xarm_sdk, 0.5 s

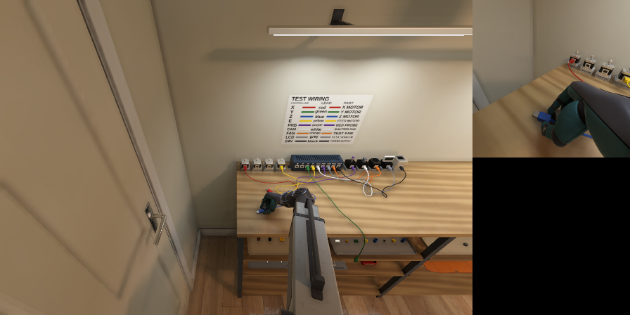R 591 -166 866, -1 50 -86, 100 3 0, 4, tips 15 31 121, 16 65 122, 6 36 86, -9 31 78, -18 32 70. Base. Camera 35 145 1704, 74 -23 -64, -30 -95 0
arm.set_servo_cartesian([591.0, -166.0, 866.5, 179.9, -30.3, 91.6])
arm.set_gripper_position(39)
arm.move_thumb(15.5, 31.2, 121.0)
arm.move_index(15.9, 65.1, 122.4)
arm.move_middle(6.3, 35.8, 85.8)
arm.move_ring(-8.6, 31.3, 77.6)
arm.move_little(-18.0, 32.0, 69.7)
base.move(0.0, 0.0, 0.0)

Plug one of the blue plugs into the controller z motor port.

arm.set_servo_cartesian([591.1, -165.6, 863.8, 179.8, -30.3, 91.6])
arm.set_gripper_position(5)
arm.move_thumb(15.2, 36.1, 121.8)
arm.move_index(15.7, 61.8, 122.5)
arm.move_middle(6.3, 36.8, 86.9)
arm.move_ring(-9.2, 31.3, 78.3)
arm.move_little(-17.4, 32.9, 71.3)
